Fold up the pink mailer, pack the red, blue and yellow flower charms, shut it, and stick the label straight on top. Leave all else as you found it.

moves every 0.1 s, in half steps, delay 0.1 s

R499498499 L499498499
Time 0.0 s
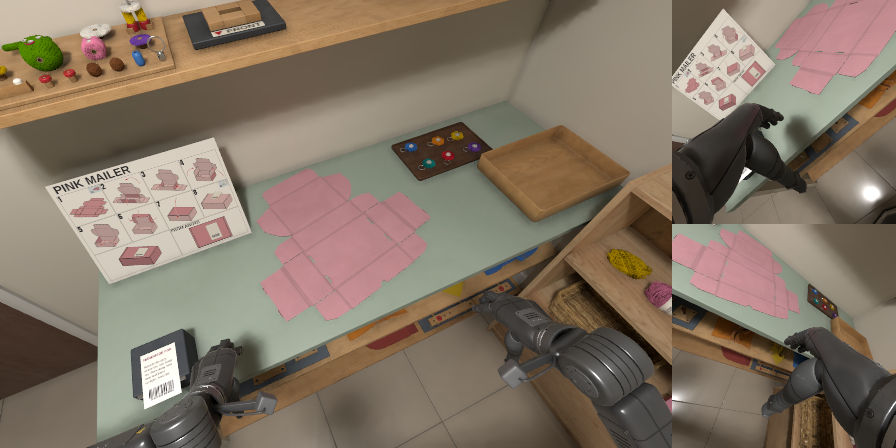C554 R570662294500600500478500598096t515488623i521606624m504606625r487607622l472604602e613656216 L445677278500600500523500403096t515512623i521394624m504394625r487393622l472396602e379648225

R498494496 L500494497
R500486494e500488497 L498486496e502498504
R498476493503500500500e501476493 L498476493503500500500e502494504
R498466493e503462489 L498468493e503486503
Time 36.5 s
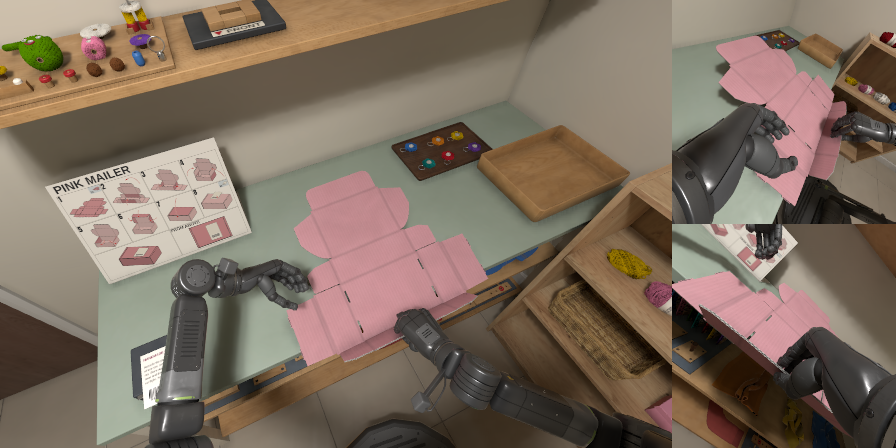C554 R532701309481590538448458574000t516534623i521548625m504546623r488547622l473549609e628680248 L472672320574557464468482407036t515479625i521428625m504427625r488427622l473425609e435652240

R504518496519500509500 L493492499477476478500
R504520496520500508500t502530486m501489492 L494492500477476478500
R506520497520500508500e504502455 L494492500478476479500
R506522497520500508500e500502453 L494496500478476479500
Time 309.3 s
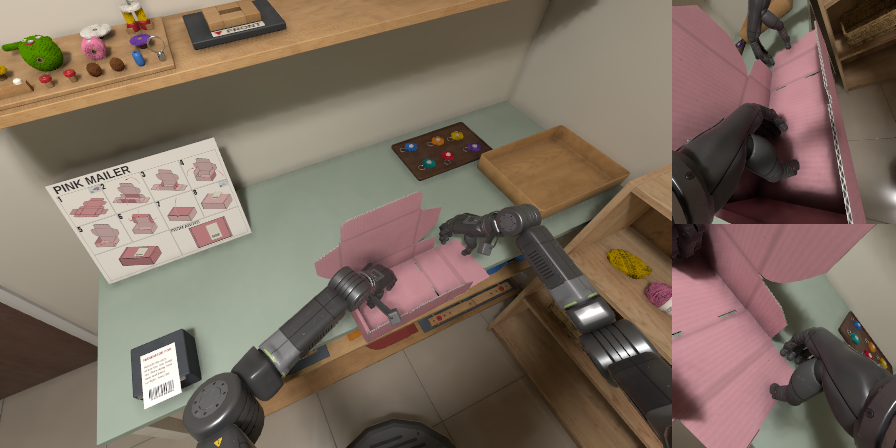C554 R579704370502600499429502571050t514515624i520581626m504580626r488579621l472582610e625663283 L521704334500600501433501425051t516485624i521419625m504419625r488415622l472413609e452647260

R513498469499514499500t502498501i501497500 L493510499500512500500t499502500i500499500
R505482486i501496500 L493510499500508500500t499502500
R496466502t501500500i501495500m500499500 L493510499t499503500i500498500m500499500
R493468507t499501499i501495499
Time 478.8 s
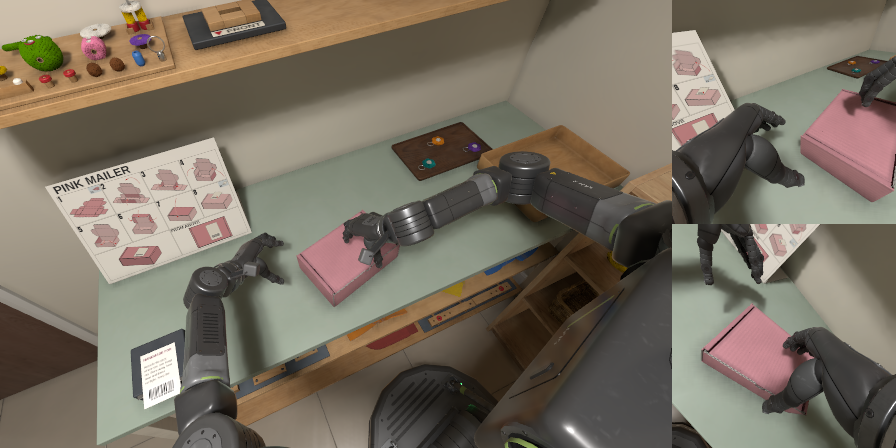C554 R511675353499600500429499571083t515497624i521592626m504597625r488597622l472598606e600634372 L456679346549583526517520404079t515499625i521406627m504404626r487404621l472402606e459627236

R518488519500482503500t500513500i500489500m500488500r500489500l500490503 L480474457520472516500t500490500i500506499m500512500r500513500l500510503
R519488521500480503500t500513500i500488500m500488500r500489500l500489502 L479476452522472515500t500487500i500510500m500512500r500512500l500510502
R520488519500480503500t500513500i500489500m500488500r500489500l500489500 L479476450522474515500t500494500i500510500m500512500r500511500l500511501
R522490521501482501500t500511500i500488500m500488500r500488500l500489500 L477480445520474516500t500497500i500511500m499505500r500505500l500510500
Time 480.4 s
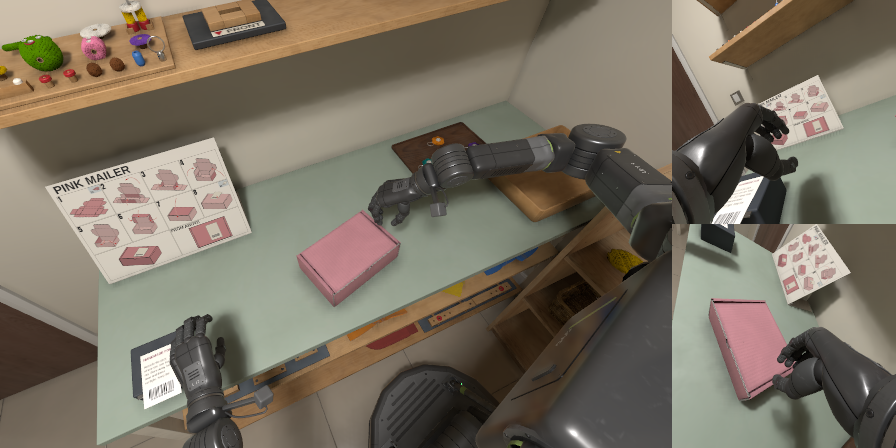C554 R528669370495600500402495518022t515529624i521565626m504566626r488567622l472569609e632624378 L428671297481568571543571444040t515480624i521426625m504425625r487425621l472423609e467616186

R528496529500474503500t500499500 L459514401490502513500
R528494529502474504500 L459516401492502514500
R528496529502474504500 L461516402493502513500
R529496527500474503500 L461518402492500512500
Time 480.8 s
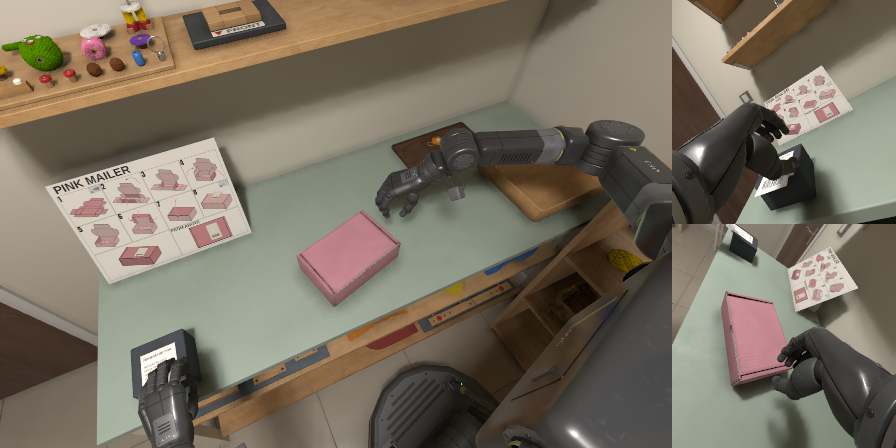C554 R534668377492600499400492496024t515527624i521566626m504566625r488567622l472569609e639622378 L418674274475570567534571439040t515480624i521426625m504425625r487425621l472423609e472609178

R526498528500476503500 L462518406492500512500
R516498518 L477510440
R507500507500494500500 L492504476
hold
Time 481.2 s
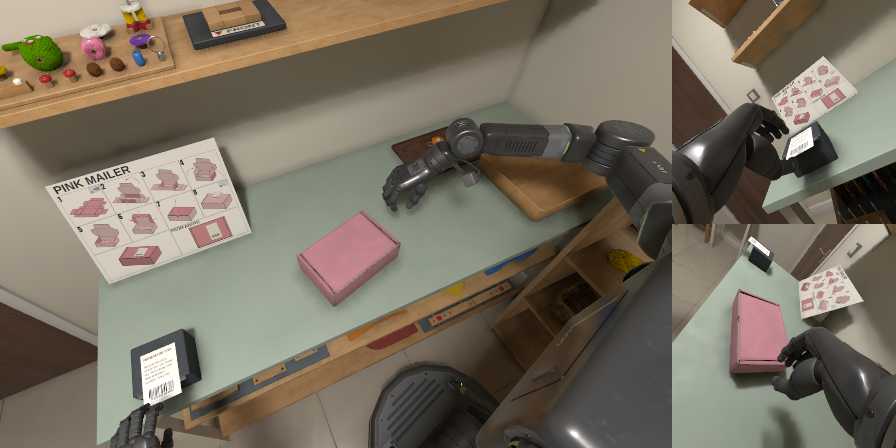C554 R537668381491600498402491483024t515527624i521566626m504566625r488567622l472569609e642622377 L412677259471571564529571436040t515480624i521426625m504425625r487425621l472423609e473607177

hold
hold
hold
L501496501
R503500503 L499496504
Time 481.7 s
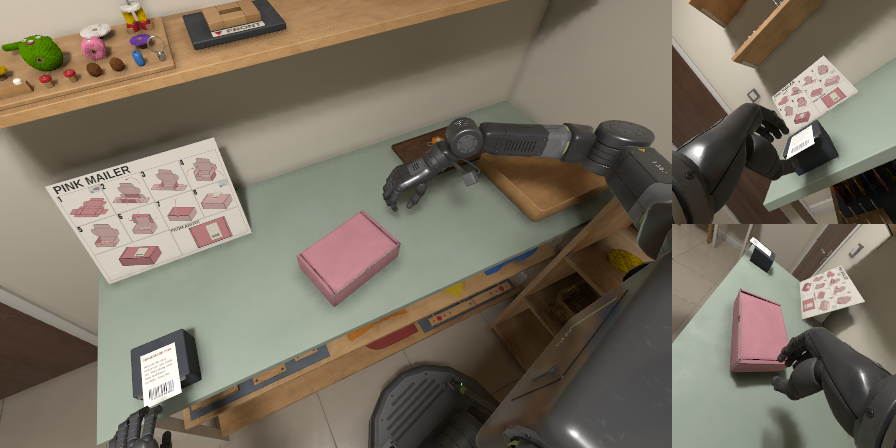C554 R537668381491600498402491483024t515527624i521566626m504566625r488567622l472569609e641622377 L412677259471571564530571436040t515480624i521426625m504425625r487425621l472423609e473607177

hold
hold
R503500503
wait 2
L493520519503500503500
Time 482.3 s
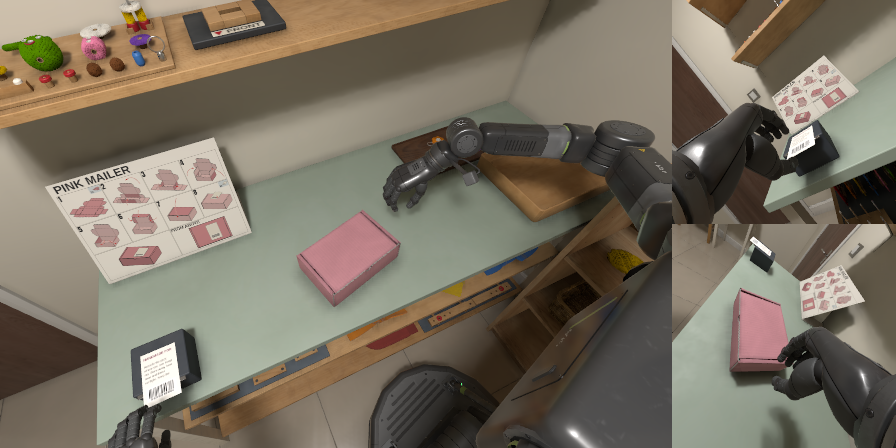C554 R538668381491600498402491483024t515527624i521566626m504566625r488567622l472569609e641622377 L411677259471571564530571436040t515480624i521426625m504425625r487425621l472423609e473607177

L484542534504500504500
L480550544507502504500
L480538542507500504500
L485524536506500503500
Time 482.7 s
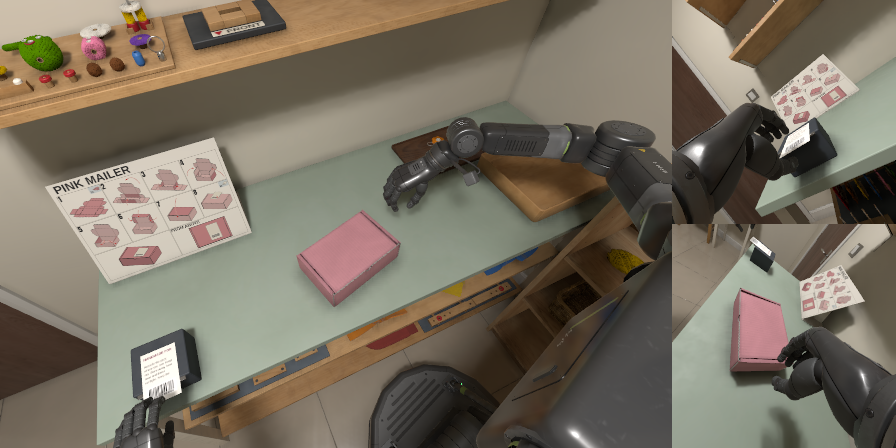C554 R538668381491600498402491483024t515527624i521566626m504566625r488567622l472569609e642622377 L408684264470568566528573438040t515480624i521426625m504425625r487425621l472423609e470615182

L489512529504500501500
L491504527504500501500
L492504526504500504500
L495502517
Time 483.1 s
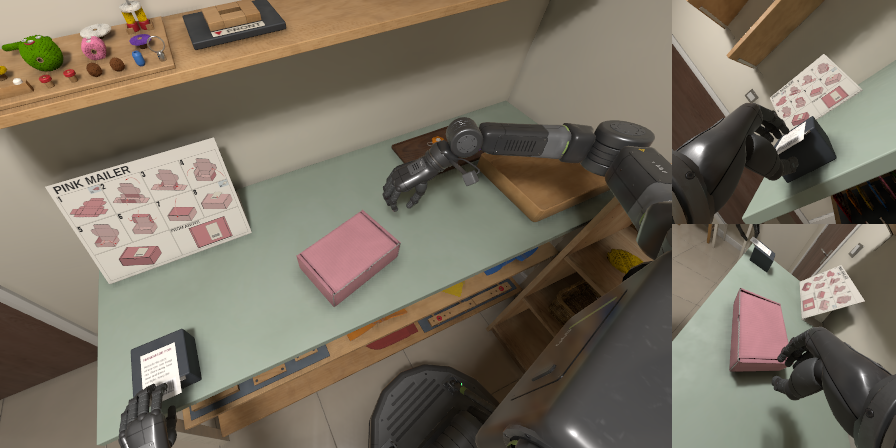C554 R538668381491600498402491483024t515527624i521566626m504566625r488567622l472569609e641622377 L405688271469565569527576440040t515480624i521426625m504425625r487425621l472423609e468622188

hold
hold
L503496500
hold
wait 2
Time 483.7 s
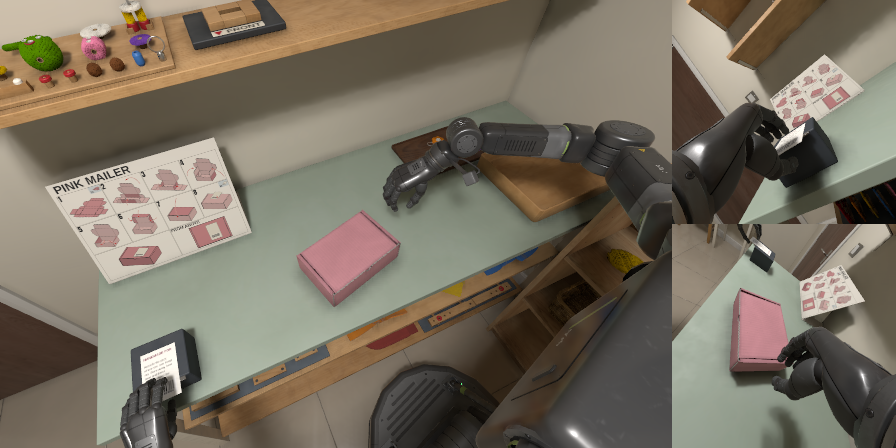C554 R538668381491600498402491483024t515527624i521566626m504566625r488567622l472569609e641622377 L404688273468564570526577441040t515480624i521426625m504425625r487425621l472423609e467624190

L501498499
hold
hold
L503498500
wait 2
Lt500495500i500505500m500505500r500505500l500504500
hold
Li500505500m500505500r500505500l500504500
Lt500497500i500505500m500505500r500505500l500505500
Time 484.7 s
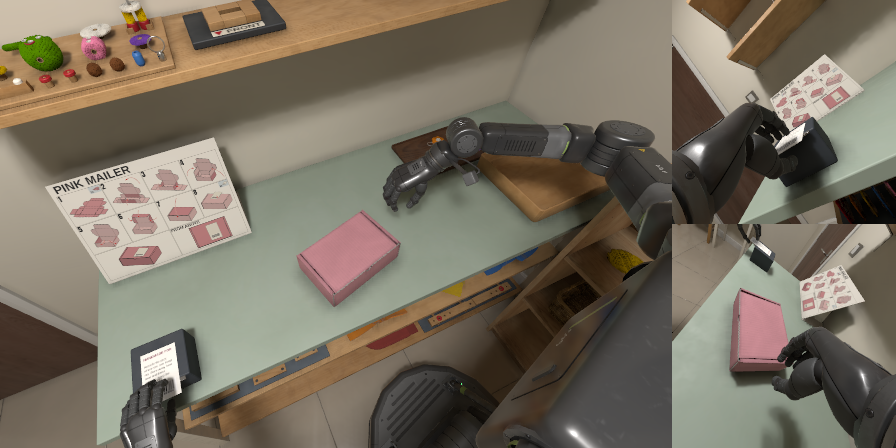C554 R538668381491600498402491483024t515527624i521566626m504566625r488567622l472569609e641622377 L404688273468564570526577441033t515477624i521430625m504429625r487429621l472426609e467624190

Lt500497500i500505500m500504500r500505500l500505500
Lt500497500i500505500m500505500r500505500l501505500
Lt500496500i500505500m500505500r500505500l501506500
Lt500496500i500505500m500505500r500505500l500506500
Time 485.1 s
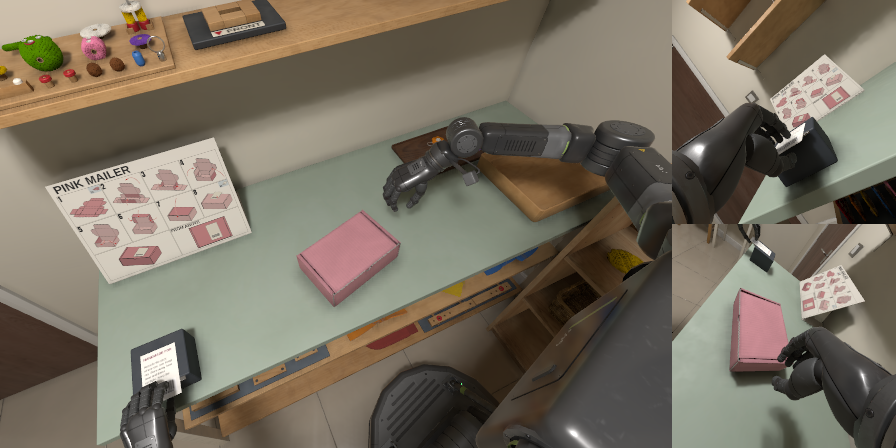C554 R538668381491600498402491483024t515527624i521566626m504566625r488567622l472569609e641622377 L404688273468564570526577441023t515474624i521436625m504435625r487435621l472432609e467624190

Lt500496500i500505500m500505500r500505500l500505500
Lt500496500i500505500m500505500r500505500l500506500
Lt500496500i500505500m500505500r500505500l500506500
Lt500496500i500505500m500505500r500505500l500506500
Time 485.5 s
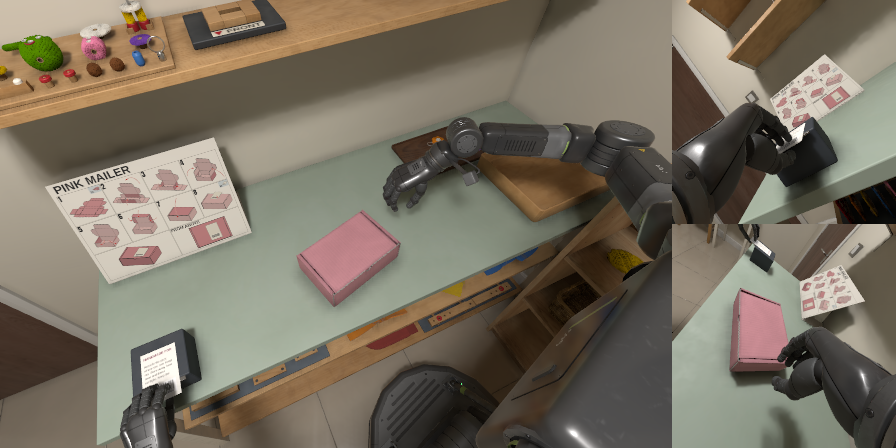C554 R538668381491600498402491483024t515527624i521566626m504566625r488567622l472569609e641622377 L404688273468564570526577441012t515469624i521442625m504441625r487441621l472439610e467624190

Lt500496500i500505500m500505500r500505500l500506500
Lt500496500i500505500m500505500r500505500
Lt500499500i500502500m500501500r500505500l500504500
Lt500492497i499504498m500502498r500504500l500503500
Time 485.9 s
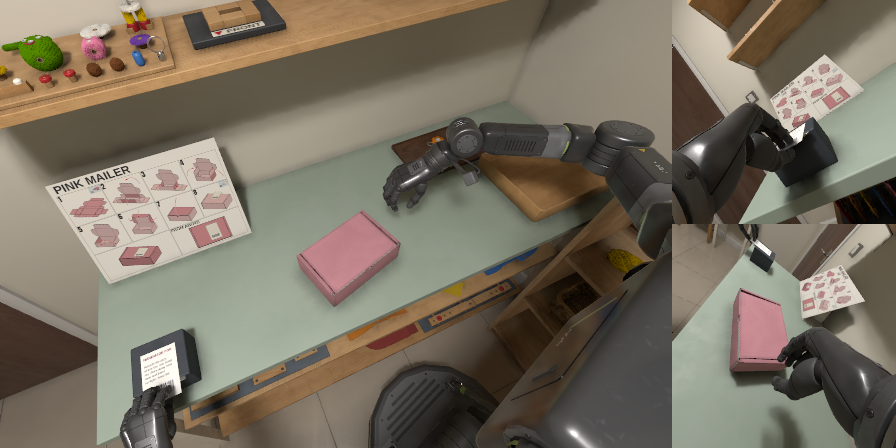C554 R538668381491600498402491483024t515527624i521566626m504566625r488567622l472569609e641622377 L404688273468564570526577441005t515466625i521447626m504446626r487448622l472447610e467624190

Lt501485495i499506497m500503498
Lt502483494i499509496m501504498r501503499
Lm501504498
Li500509497m501506498r501504498l501501500
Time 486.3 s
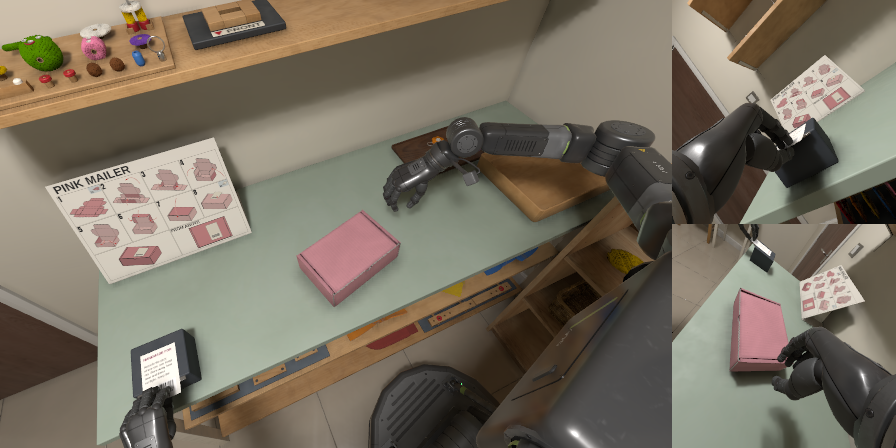C554 R538668381491600498402491483024t515527624i521566626m504566625r488567622l472569609e641622377 L404688273468564570525577442001t515463624i521448625m504446625r487450622l472449610e467624190

Lt501486495i500509496
hold
hold
L503494500
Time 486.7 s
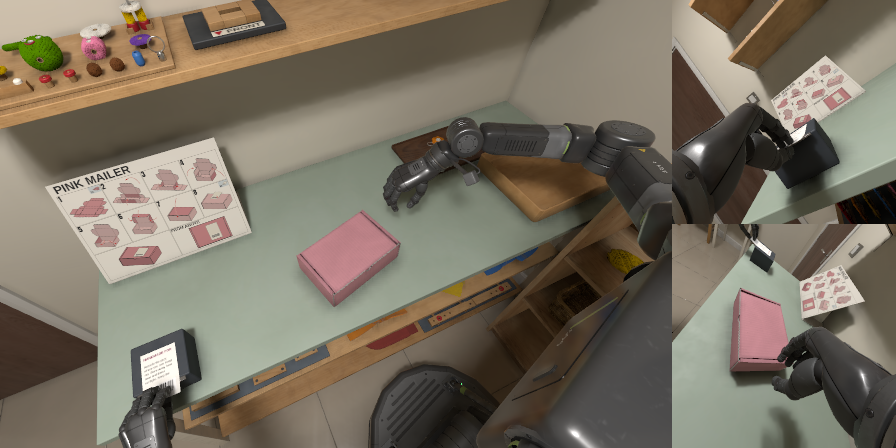C554 R538668381491600498402491483024t515527624i521566626m504566625r488567622l472569609e641622377 L404687273468563570525577442000t516462623i522448625m505447625r488450622l473450610e467624190

L504482498
L504472496
L507466490
L512458478
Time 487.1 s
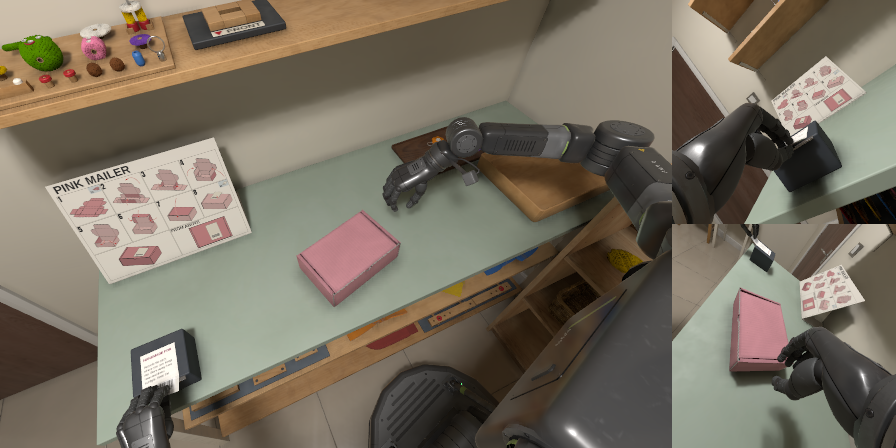C554 R537668381491600498402491483024t515527624i521566626m504566625r488567622l472569609e642622377 L404685273468564570525577441000t515460623i522449625m505448625r488451621l473450610e467622188

L518452470
L520452461t502495499i499506498m500502499r500499500l500501500
L520458461i499507498
L513472474
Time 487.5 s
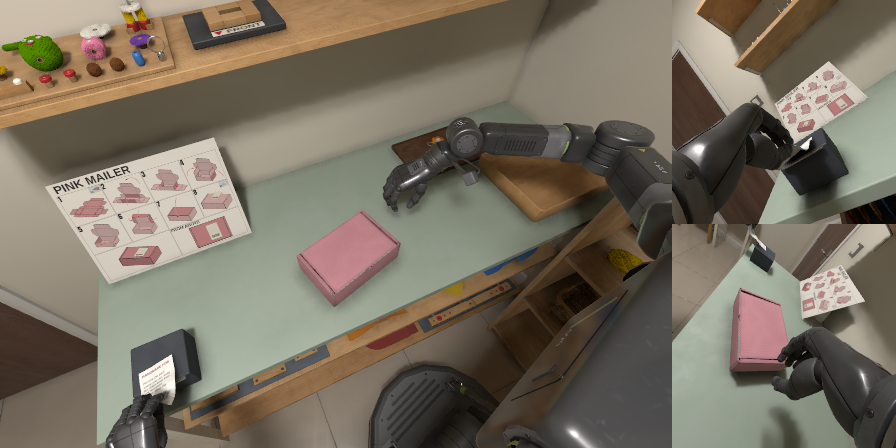C554 R538668381491600498402491483024t515527624i521566626m504566625r488567622l472569609e641622377 L407677267468564570526577441000t515459623i522449625m505449625r488453620l473450610e470614182

Lt502493498m500503499
hold
hold
hold
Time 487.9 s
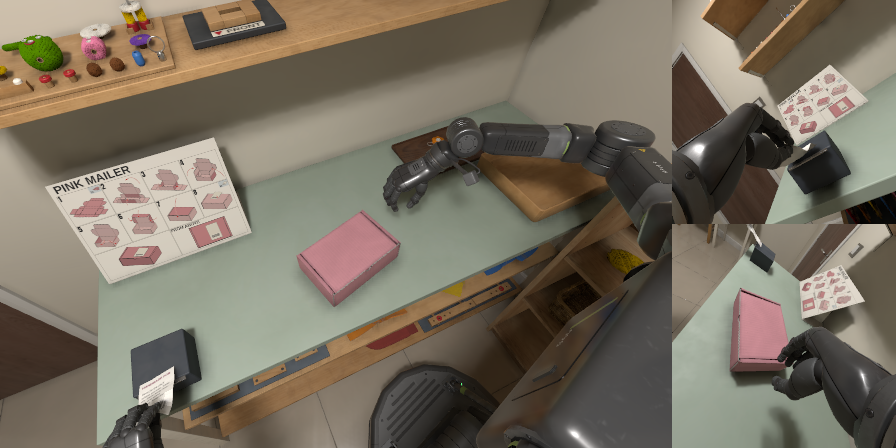C554 R538668381491600498402491483024t515527624i521566626m504566625r488567622l472569609e641622377 L409673264468564570526577441000t515460623i522450625m505450625r488452621l473451610e471610179

hold
L535482530506500500500
L568468559510502501500t503492497r500499500
L588462575513502504500
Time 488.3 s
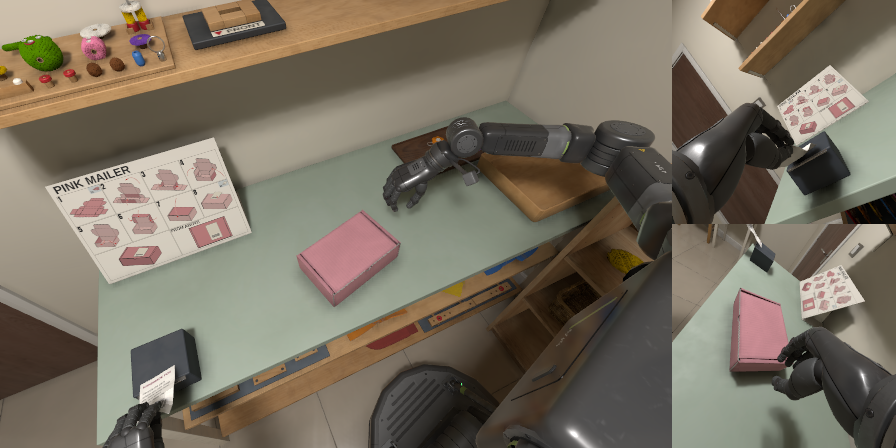C554 R538668381491600498402491483024t515527624i521566626m504566625r488567622l472569609e641622377 L413672267468562572526578443000t515460623i522450625m505450625r488452621l473451610e472609178

L588466575511502505500
L590474577513504504500
L588482578511504503500
L587490580506498503500
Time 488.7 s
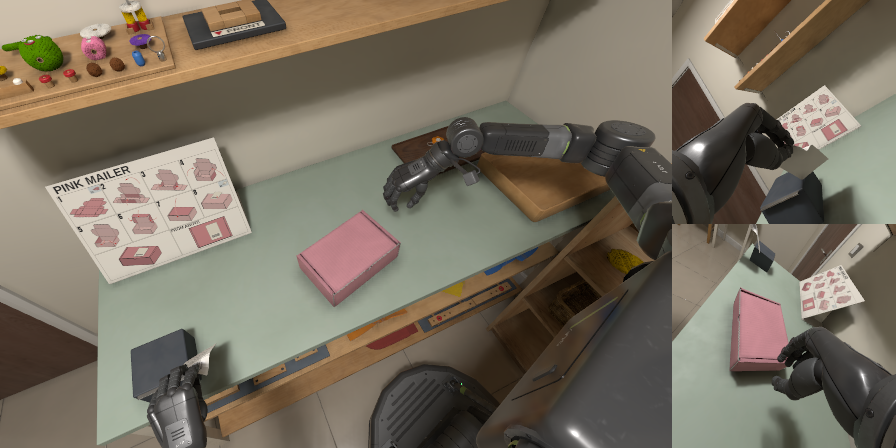C554 R538668381491600498402491483024t515527624i521566626m504566625r488567622l472569609e642622377 L428666281468556576523583449000t515460623i522450625m505450625r488451621l473451610e472609179

L589496584499492504500
L591498584496490504500e480542539
L590498582494490503500
L589498584493488504500t504491497i498508497m500503498r500499500
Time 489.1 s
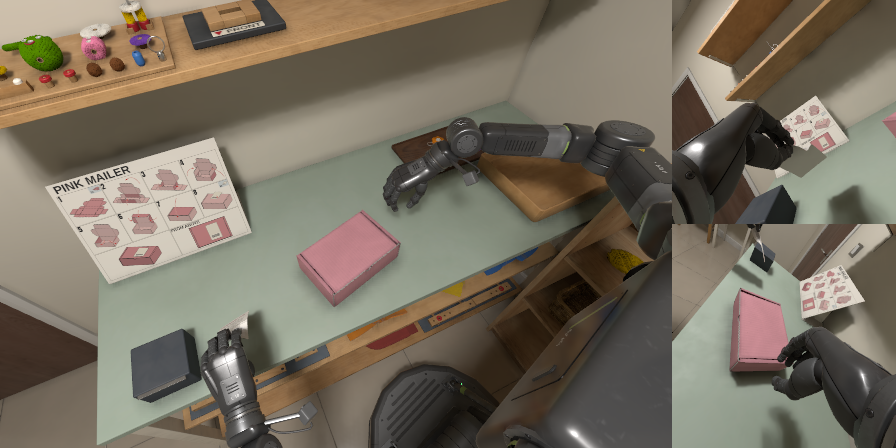C554 R538668381491600498402491483024t515527624i521566626m504566625r488567622l472569609e641622377 L446665297464554576523584451000t515460623i522450625m505450625r488451621l473451610e469617184

L586502584493488504500t504492498i498507498
L587500585493488504500
L587500585493488504500i500508497e490578604
L589500584493488504500m500502499r500499500e499580615
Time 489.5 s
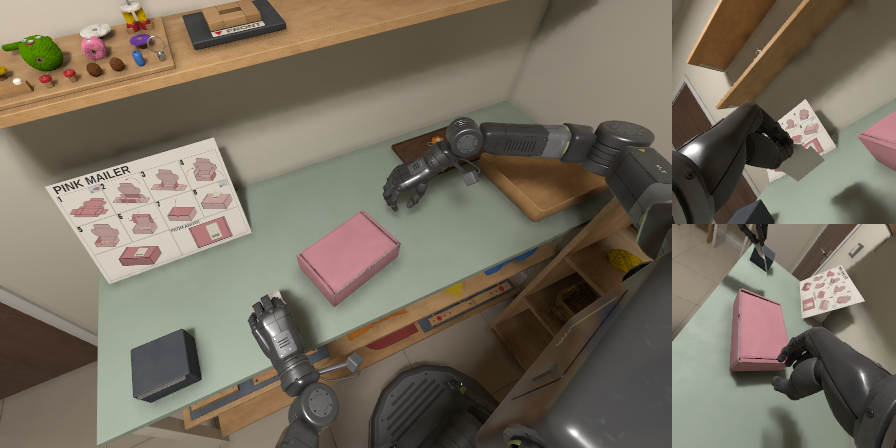C554 R538668381491600498402491483024t515527624i521566626m504566625r488567622l472569609e641622377 L463665314456557570525582449000t515460624i520449626m505450624r488450621l473451610e465631199

L589500584495488506500e509578624
L587500582493488504500
L584500583493488504500
L583502578493488504500r500499500
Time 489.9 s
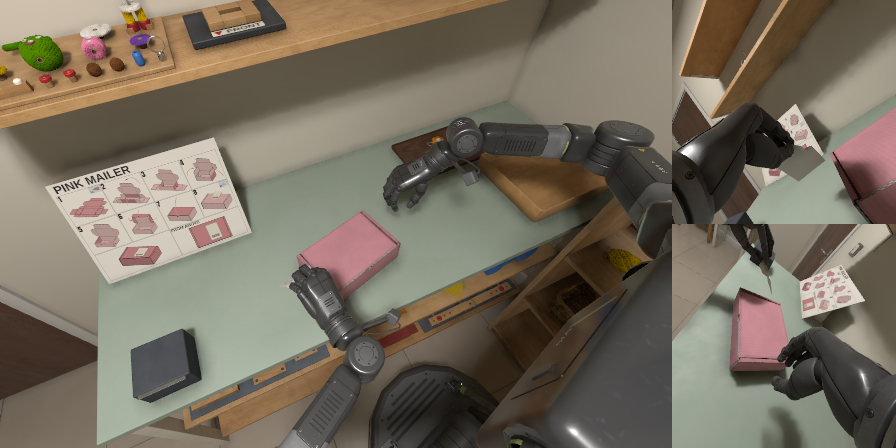C554 R538668381491600498402491483024t515527624i521566626m504566625r488567622l472569609e641622377 L483666333448559562528580447000t516460624i522450625m504450624r488449621l473451610e469650230

L580502576492488503500
L578502574492488503500e561538619
L577502573492488503500e567528616
L576510571490486505500e577524611
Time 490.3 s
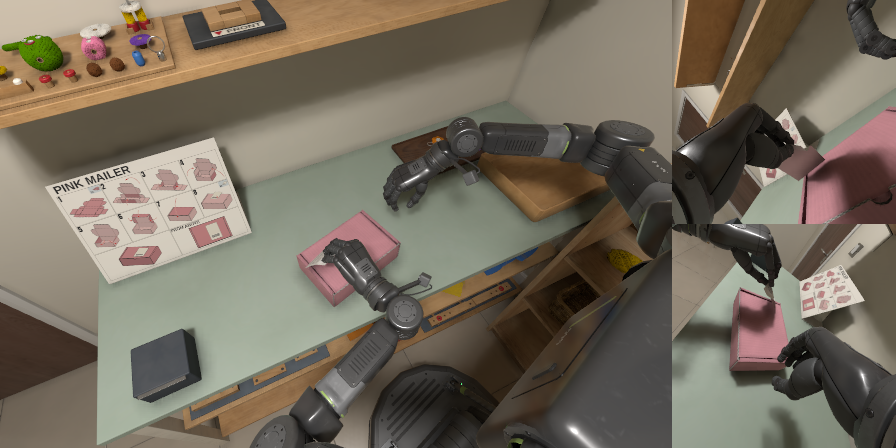C554 R538668382491600498402491483024t515527624i521566626m504566625r488567622l472569609e641622377 L496667347442560555530578446000t516460624i522450625m504450624r488448621l473451610e478657248

L565518562489484503500e580520595
L545532534493490502500
L523546502497496500500t503490496i498508497
L509554484t503488496i498509496
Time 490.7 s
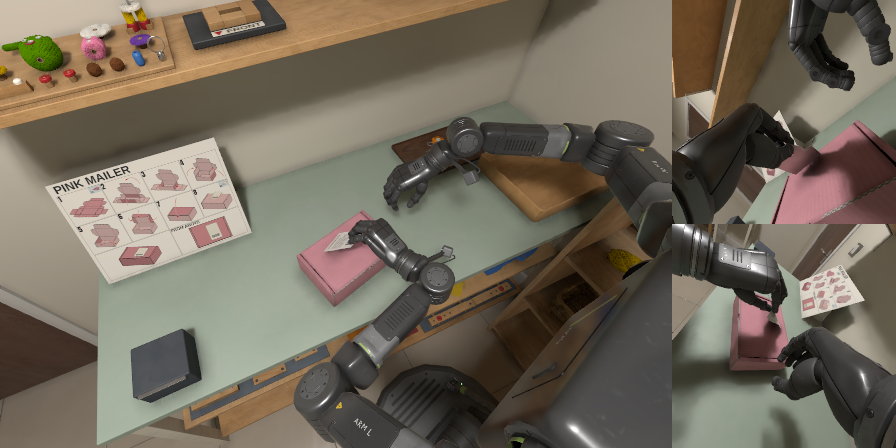C554 R538668382491600498402491483024t515527624i521566626m504566625r488567622l472569609e641622377 L510671359436562545534575443000t516460624i522450625m504450624r488448621l473451610e492662266

L507550484t503492497i499508497r500499500
L507544487
L508536491
L505524494i498509496
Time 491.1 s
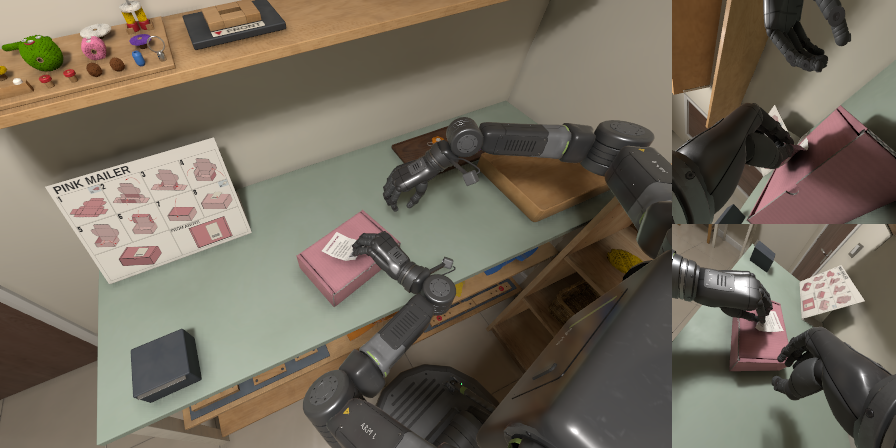C554 R538668381491600498402491483024t515527624i521566626m504566625r488567622l472569609e641622377 L511681357436562545534575444000t515459623i522449626m504450624r488447621l473451610e495666264

Lt504492497i498512495
Lt504488496
Lt505487495
Li498513495
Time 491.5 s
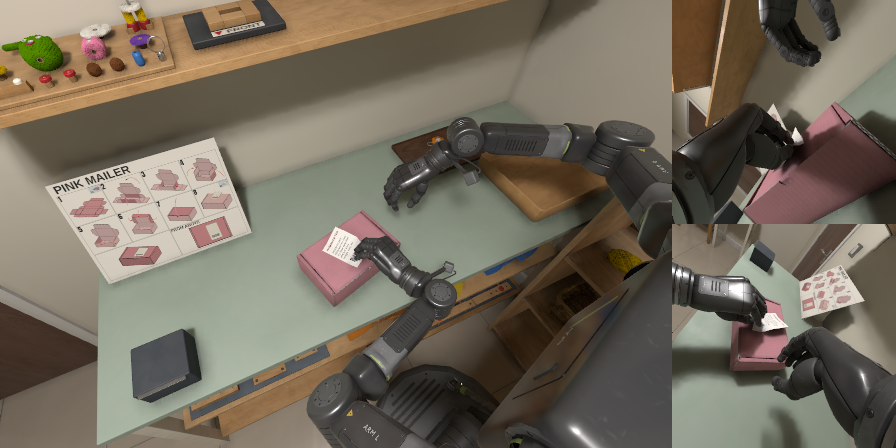C554 R538668382491600498402491483024t515527624i521566626m504566625r488567622l472569609e641622377 L512684356436562545534575444000t516460623i522449626m504451624r488447621l473451610e496667263

L496494499494508503500e482488499
L494478497489520509500t503488496i498513494
L491474495485528513500t503490497i499511495m500500501
L493482490482532513500t503493498i499509496m500499501r500499500
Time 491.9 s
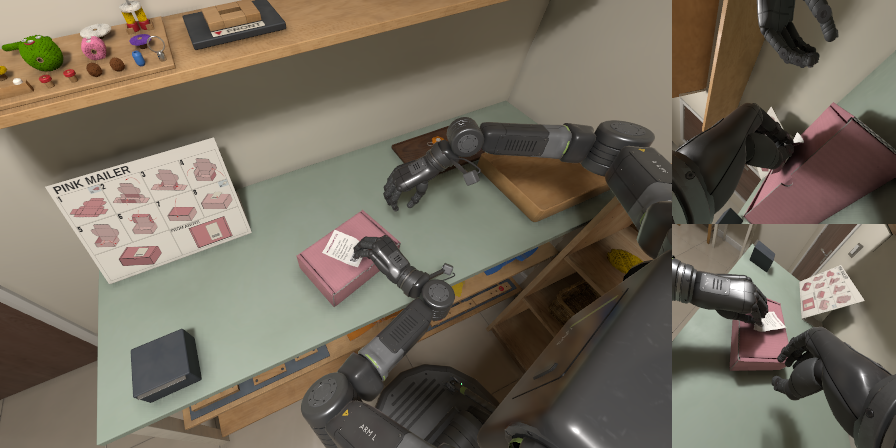C554 R538668382491600498402491483024t515527624i521566626m504566625r488567622l472569609e641622377 L512682356438562547526574437000t516459623i520450626m504452624r488447621l473451610e490663261

L494494489481534515500
L497502489482534516500
L501510490486526512500i500510496m500501499
L503518491
